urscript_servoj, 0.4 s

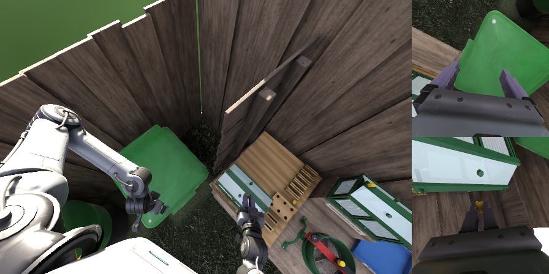R joints -45 -1 -11 125 -5 -28 -5, 324 -121 277, 76 26 -60, -26 96 8, 16. L joints 51 57 -120 136 -49 -58 152, 110 230 234, 0 0 -100, 0 100 0, 94. Torso joints 760. Base. Camera 211 28 1019, 35 19 -92, 48 -88 0
servoj([-0.7908, -0.0089, -0.1847, 2.1811, -0.0894, -0.4906, -0.0857]) # right
rq_move(212) # right
servoj([0.8915, 0.9953, -2.1025, 2.3665, -0.8564, -1.0081, 2.6506]) # left
rq_move(0) # left
set_torso([0.760])
set_base([0.000, 0.000, 0.0000])

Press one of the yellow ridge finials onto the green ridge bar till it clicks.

servoj([-0.6202, -0.0727, -0.3003, 1.9772, -0.0964, -0.2857, -0.2267]) # right
rq_move(255) # right
servoj([0.8921, 0.9959, -2.1023, 2.3681, -0.8580, -1.0077, 2.6520]) # left
